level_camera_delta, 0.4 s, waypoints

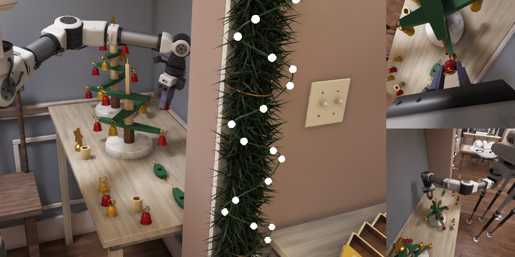R -72 589 1515, -23 97 10, 43 1 90, 28. Base. Camera 800, 2 41 91, 100 -4 0

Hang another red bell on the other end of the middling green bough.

R494502504500491500472 B500500500
